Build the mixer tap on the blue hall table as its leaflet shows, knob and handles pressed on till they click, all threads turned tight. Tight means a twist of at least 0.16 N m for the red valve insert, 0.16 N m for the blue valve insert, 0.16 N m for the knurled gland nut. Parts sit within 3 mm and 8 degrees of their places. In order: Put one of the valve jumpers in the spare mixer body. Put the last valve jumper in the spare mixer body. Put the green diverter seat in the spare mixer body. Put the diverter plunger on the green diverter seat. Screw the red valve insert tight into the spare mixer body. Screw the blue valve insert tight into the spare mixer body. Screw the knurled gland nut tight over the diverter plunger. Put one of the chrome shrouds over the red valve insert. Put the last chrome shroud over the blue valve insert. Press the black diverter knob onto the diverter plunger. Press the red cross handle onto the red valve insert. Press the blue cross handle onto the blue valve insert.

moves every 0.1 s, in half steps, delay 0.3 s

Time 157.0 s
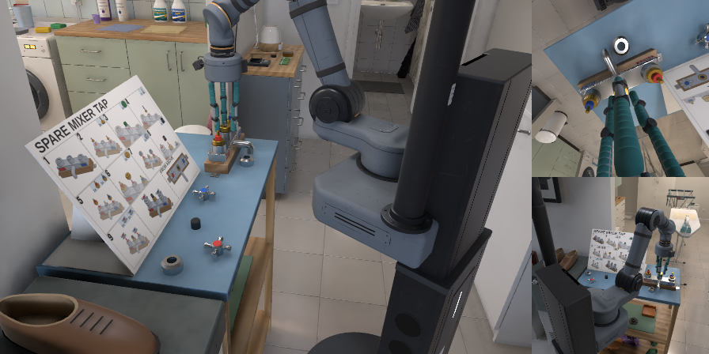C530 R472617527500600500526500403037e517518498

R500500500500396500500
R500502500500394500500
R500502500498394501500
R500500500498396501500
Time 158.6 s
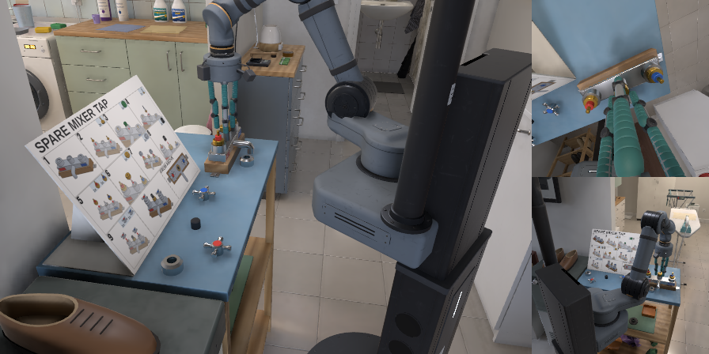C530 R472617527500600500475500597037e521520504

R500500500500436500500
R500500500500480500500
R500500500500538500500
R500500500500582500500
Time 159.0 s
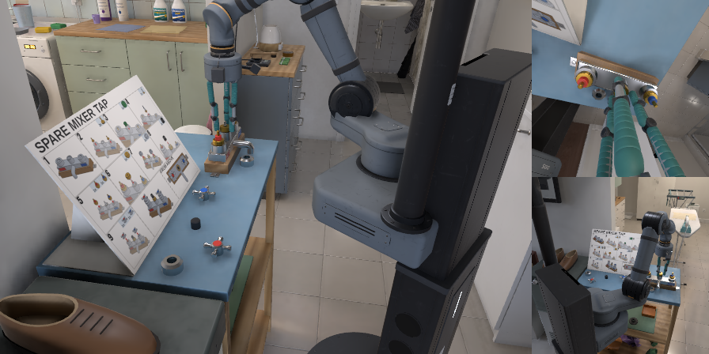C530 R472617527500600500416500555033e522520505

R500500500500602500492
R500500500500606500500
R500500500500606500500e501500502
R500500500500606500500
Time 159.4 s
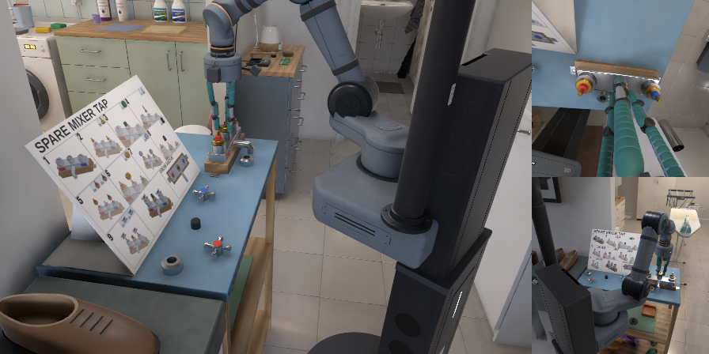C530 R472617527500600500440500580030e522520505

R500500500498606501500
R500500500500606500500
R500500500500606500500
R500500500500606500500
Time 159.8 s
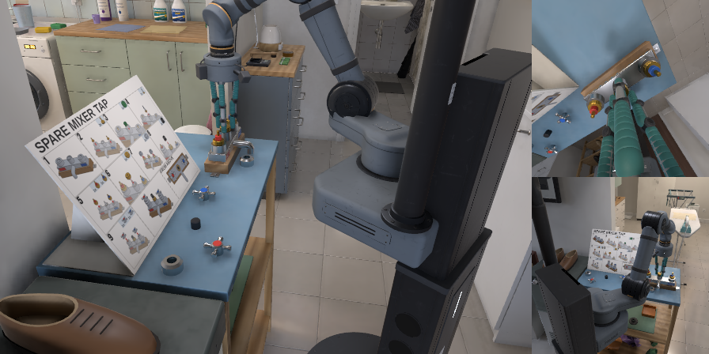C530 R472617527500600500515500599030e521520504

R500500500500606500500
R500500500501606502500
R500500500500604500500
R500500500500604500500
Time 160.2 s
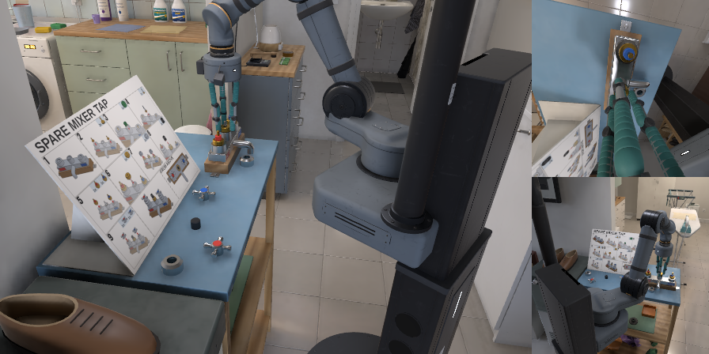C530 R472617527500600500581500559030e520519503

R500500500500606500500
R500500500500606500500
R500500500500606500500
R500500500500606500500
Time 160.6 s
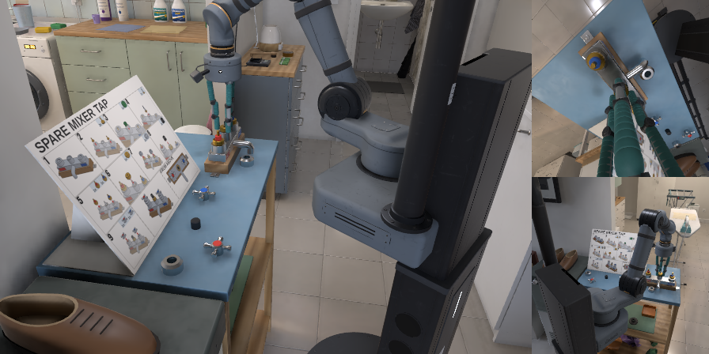C530 R472617527500600500599500485030e519518502

R500500500500606500500
R500500500500604500500
R500500500502604499500
R500500500500606500500
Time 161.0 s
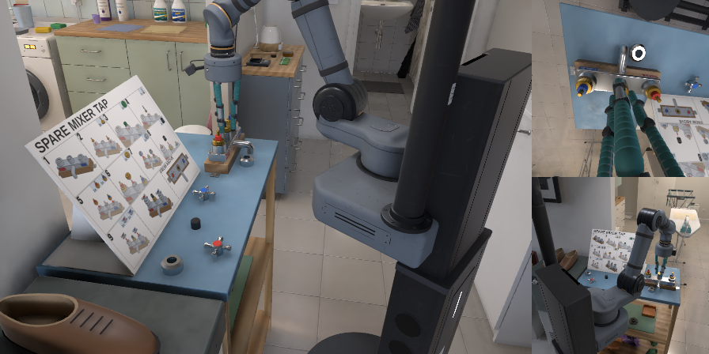C530 R472617527500600500551500414030e517518500

R500500500500606500500
R500500500502598499510
R500500500500564500507
R500500500500526500500
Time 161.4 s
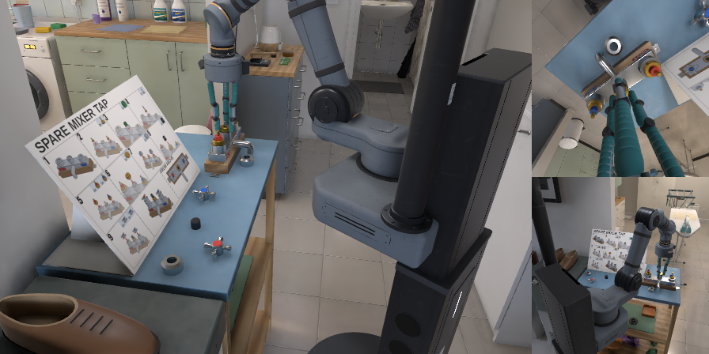C530 R472617527500600500485500401030e516517498

hold
hold
R500500500500500500500
hold
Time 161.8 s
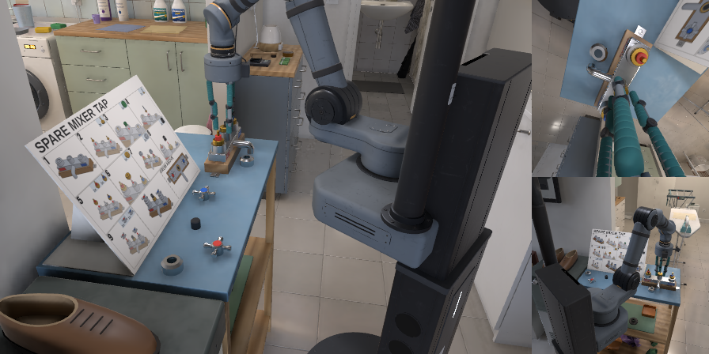C530 R472617527500600500448500414037e515517496

R500500500
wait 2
R500500500500456500500
R500500500500412500500e509502514
R500500500500396500500
R500500500500396500500
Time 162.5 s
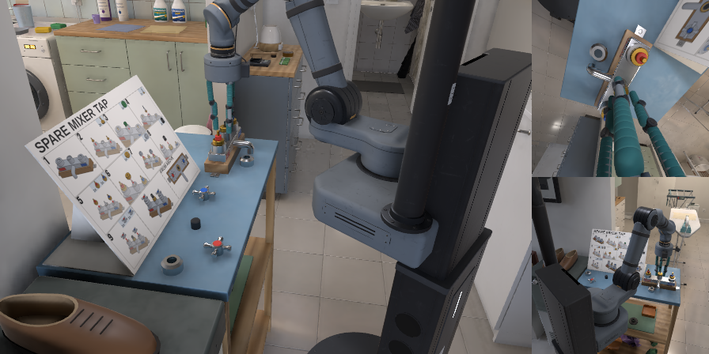C530 R472617527500600500451500413037e515517496

R500500500500394500500
R500500500500394500500
R500500500500396500500
R500500500500396500500
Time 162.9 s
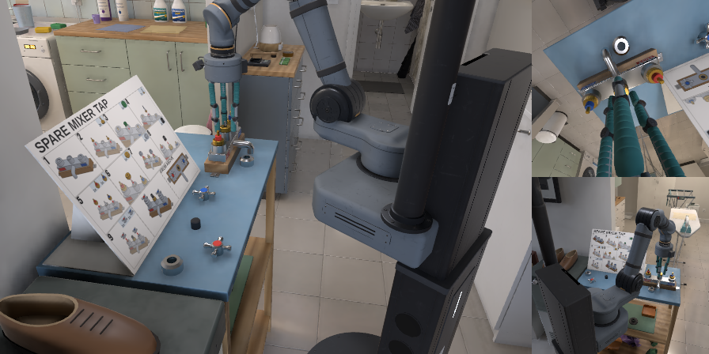C530 R472617527500600500526500403037e517518498

R500500500500394500500
R500500500498394501500
R500500500498394501500
R500500500500394500500
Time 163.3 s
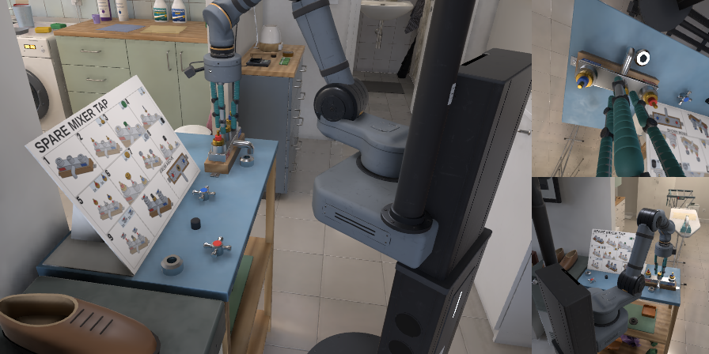C530 R472617527500600501586500450037e518518500

R500500500500396500500
R500500500500396500500
R500500500500394500500
R500500500500394500500
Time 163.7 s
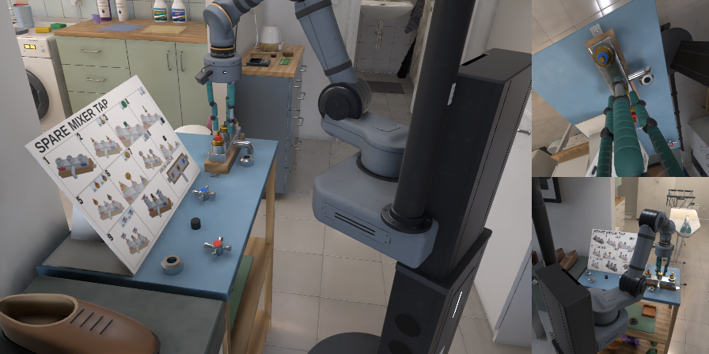C530 R472617527500600500597500526037e519518502

R500500500499396498500
R500500500499396498500
R501500502500394500500
R500500500500394500500
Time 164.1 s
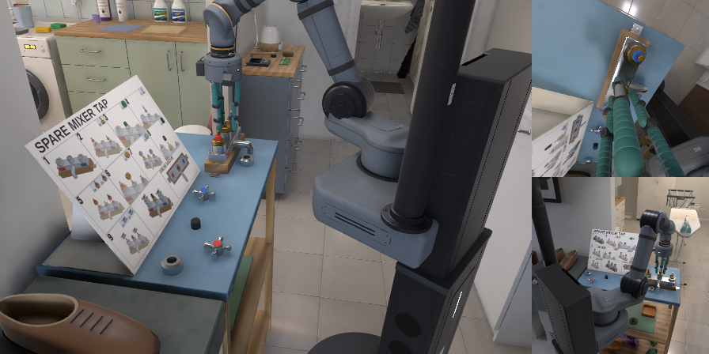C530 R472617527500600500550500587037e520519503

R500500500500394500500
R500500500500394500500
R500500500500396500500
R500500500500402500483
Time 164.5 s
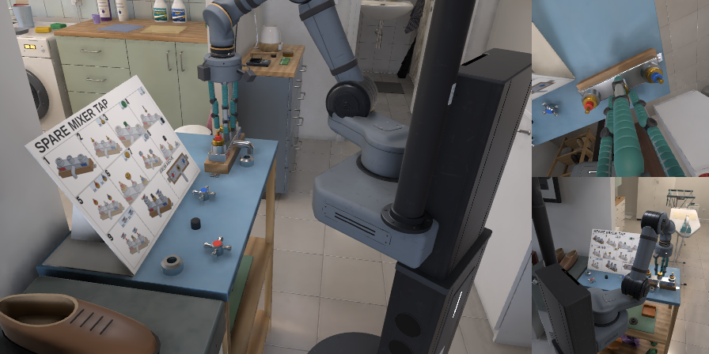C530 R472617527500600500474500597037e521520504

R500500500500436500500
R500500500500480500500
R500500500500536500500
R500500500500582500500
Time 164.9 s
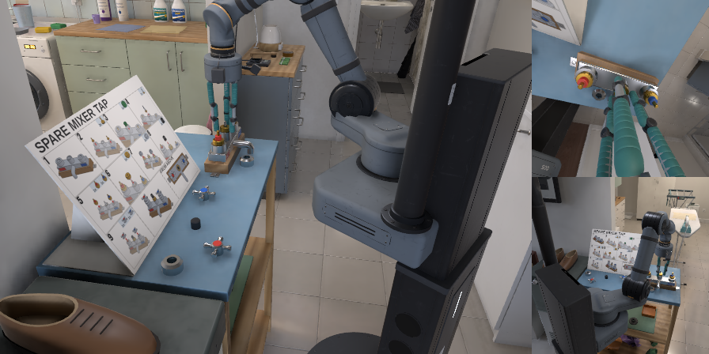C530 R472617527500600500416500555034e522520505

R500500500500602500500
R500500500500604500500
R500500500500602500500
R500500500500602500500e501502502
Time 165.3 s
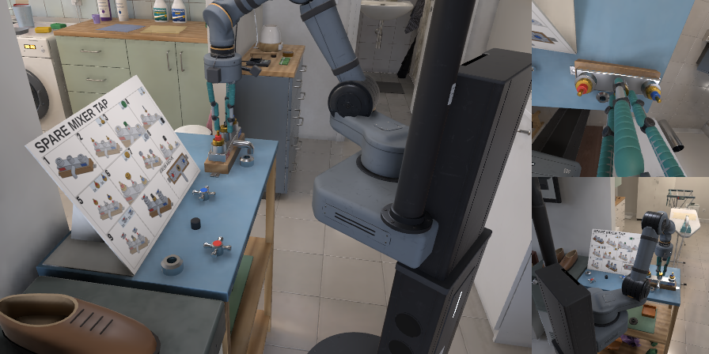C530 R472617527500600500440500580030e522520505

R500500500500604500500
R500500500498604501500
R500500500499604503500
R500500500500604500500
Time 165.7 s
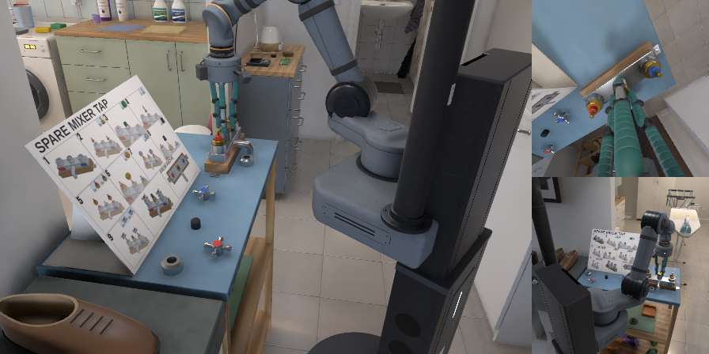C530 R472617527500600500522500598029e521520504

R500500500500602500500
R500500500500602500500
R500500500500604500500
R500500500500604500500
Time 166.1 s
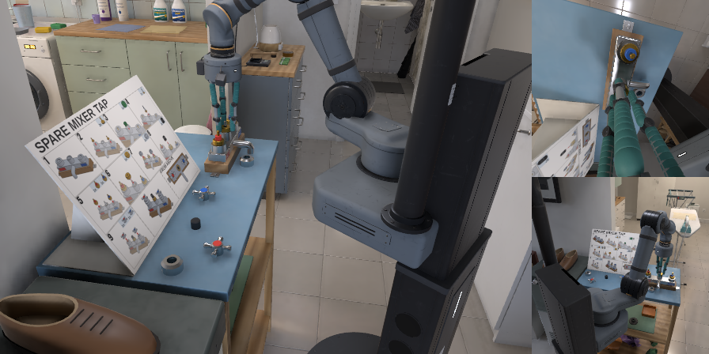C530 R472617527500600500578500563029e520519504

R500500500500604500500
R500500500500604500500
R500500500500602500500
R500500500500602500500
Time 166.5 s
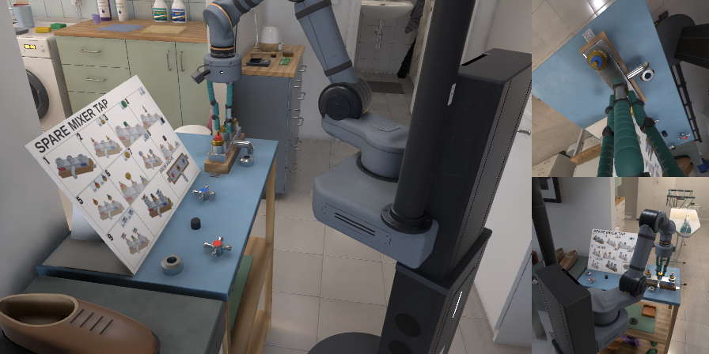C530 R472617527500600500600500491029e519519502

R500500500500604500500
R500500500500604500500
R500500500500604500500
R500500500500596500500
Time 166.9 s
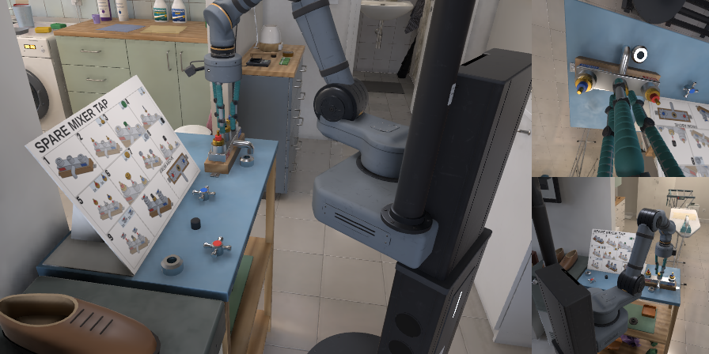C530 R472617527500600500565500424029e518518500

R500500500500562500500
hold
hold
hold
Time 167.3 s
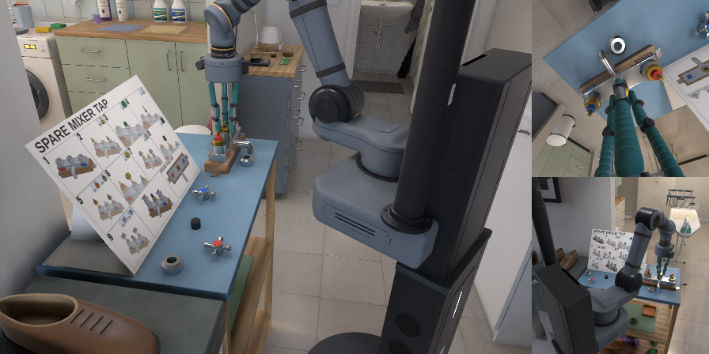C530 R472617527499600500501500400029e517518498

R500500500499516498500
R500500500499528498500
R500500500500522500500
hold
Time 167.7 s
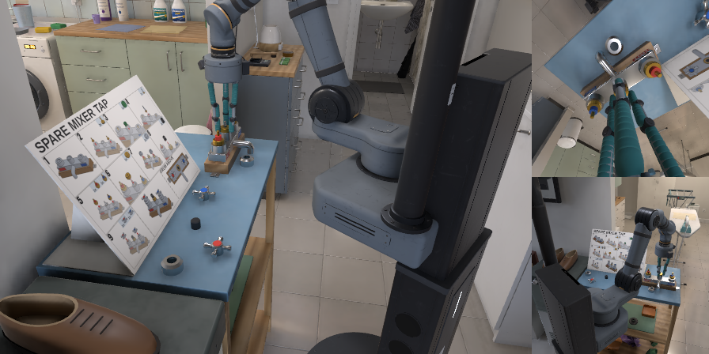C530 R472617527499600500495500400029e517518498

hold
R500500500500504500510
R500500500500504500509
hold
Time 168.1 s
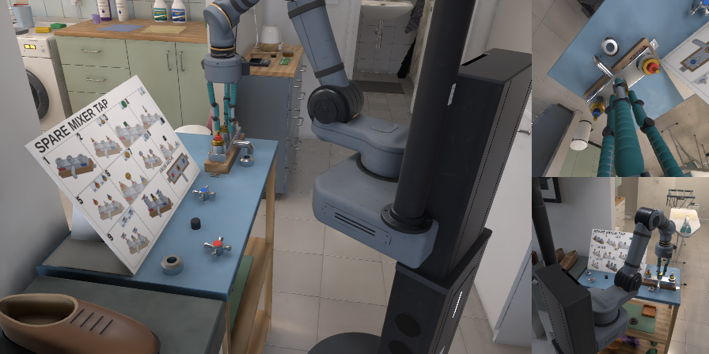C530 R472617527500600500485500401029e516518498

hold
R500496500
R500480500
R502460499500496500513
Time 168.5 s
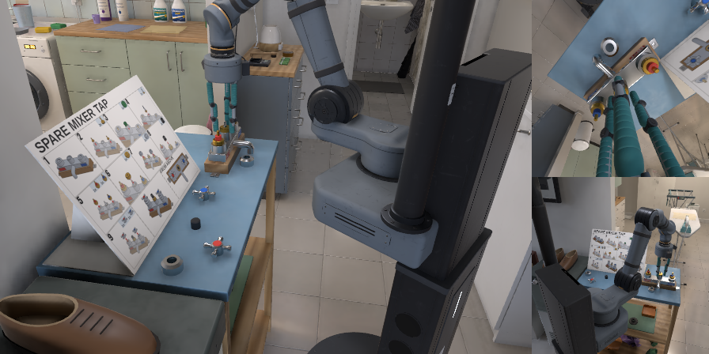C530 R472617527500600500483500401038e516518498

R510450492500480500500
R522454484500460500500
R530470476500440500500e541486489
R535490472499426498500e542488491
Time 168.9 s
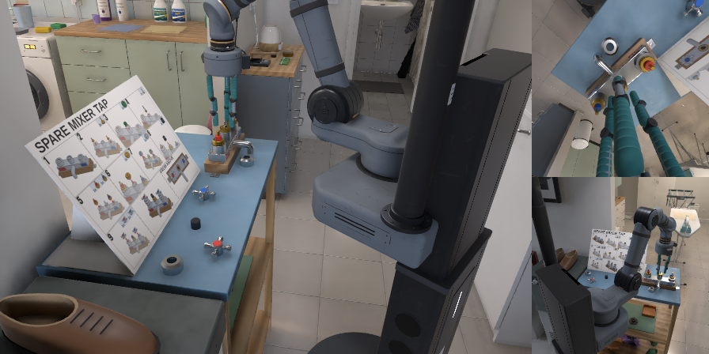C530 R472611527500600500486500401040e518517497

R533502475499422498500e536492493
R532510476499422498500
R537536472499422498500
R540560468500428500500
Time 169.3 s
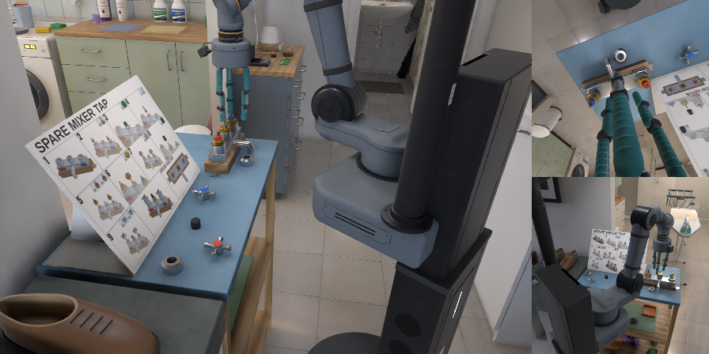C530 R478606522500600500532500405051e526514493

R530558476498448501500
R516542486498470501500
R508524493500486500500
R505512496499494498500
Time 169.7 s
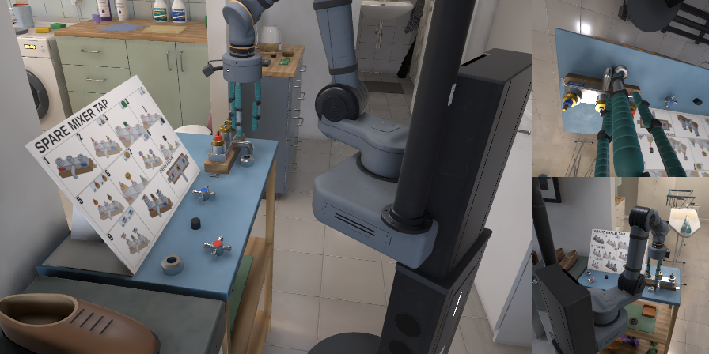C530 R487616515500600501579501438051e532513492

hold
R500502500
R500500500500500500500
R500500500
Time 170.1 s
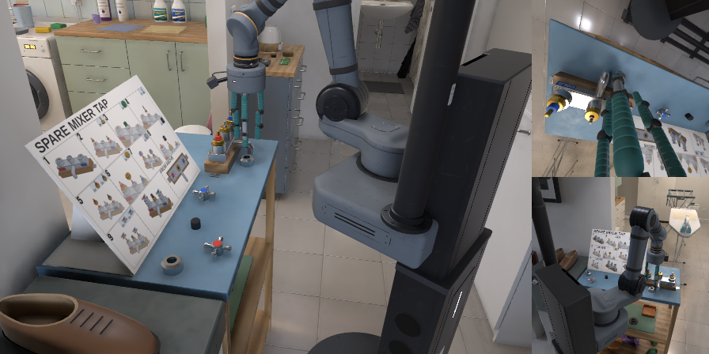C530 R488620514500600500583500444051e532513493

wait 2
R502502499500494500508
R503502497500486500500
R504504494500476500500
R504504492500468500500
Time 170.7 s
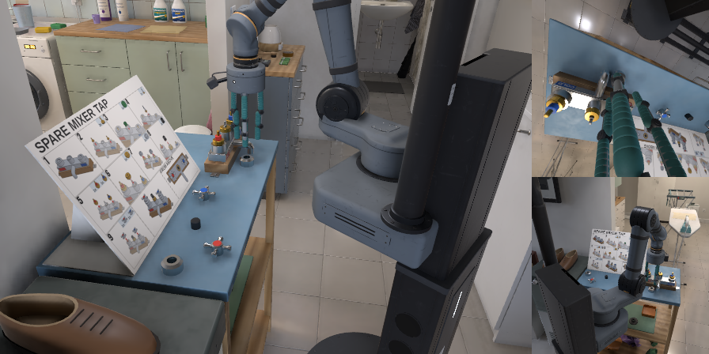C530 R488620514500600500583500444051e531513493

R505506490500464500500
R505506490500464500500
R505506490498464501500
R505508492498464501500
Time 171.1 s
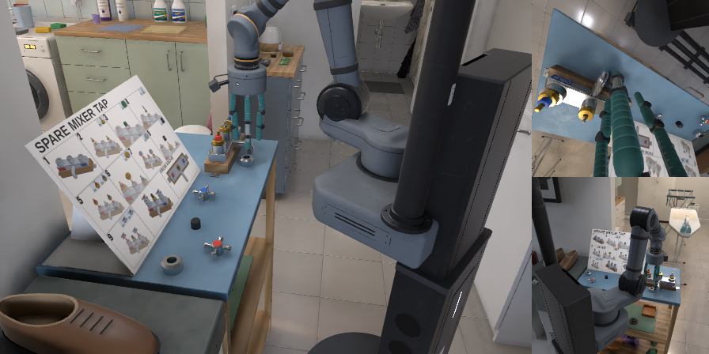C530 R488621513500600500591500459059e532513493

R506518493500468500500
R504532494500474500500
R501546496500486500500
R498556501
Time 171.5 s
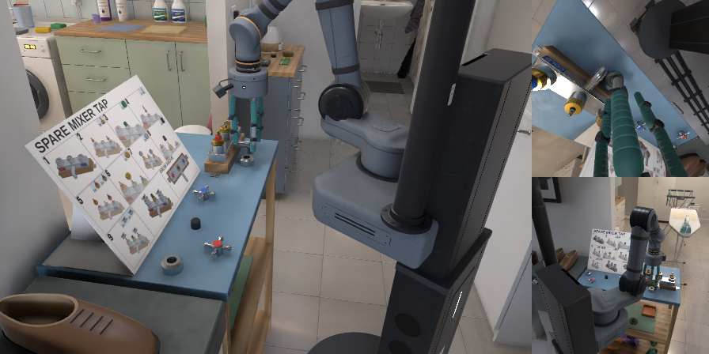C530 R490623511500600500599500488059e533513493

R499550503
R499538503
R501520502
R500506500
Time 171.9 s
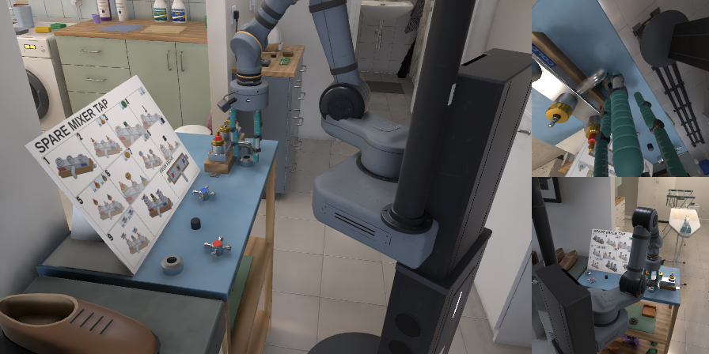C530 R490632511500600500600500497059e527515495

hold
hold
R500500500500498500488
hold
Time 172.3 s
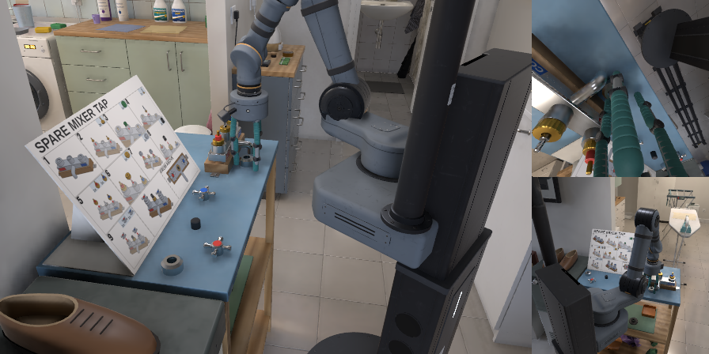C530 R490637511500600500600500496059e523516497

R500500500500500500500
hold
hold
R500500500500500500496
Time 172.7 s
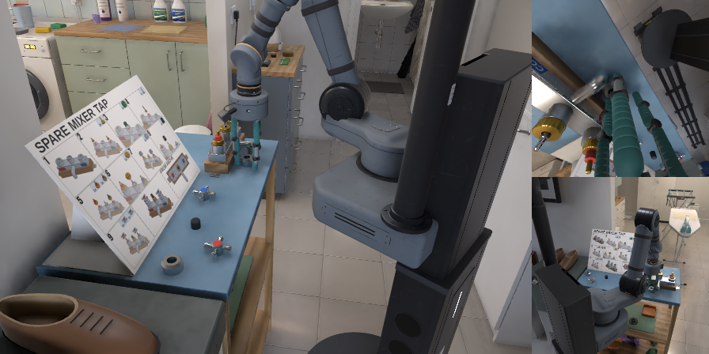C530 R490637511500600500600500497050e523516497

R500496500500500500496
R500482500
R500462500
R500436500
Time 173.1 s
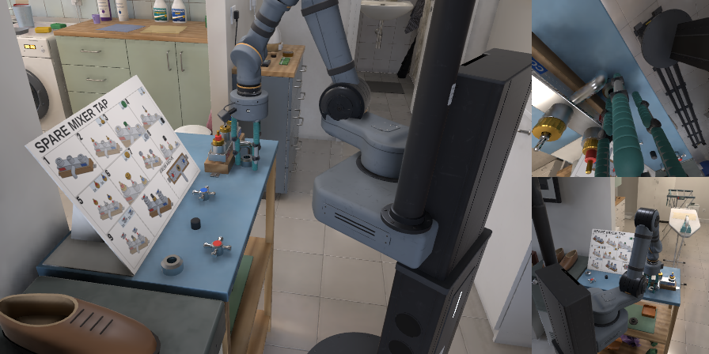C530 R490637511500600500600500497050e523516497

R497416499500502500500
R483408494500508500500
R466410489499514498500
R451418484499518498500
